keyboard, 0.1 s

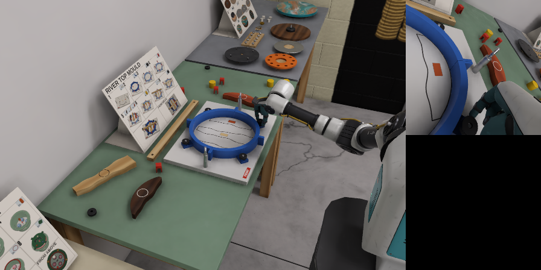R 240 918 1279, 1 100 -1, -38 1 92, 19, tips 15 23 125, 16 69 126, 7 45 69, -10 41 63, -21 40 56. Base. Camera 970, 0 61 79, 100 1 0

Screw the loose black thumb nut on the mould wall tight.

> x6 thumb -5 4 0 index 5 -4 0
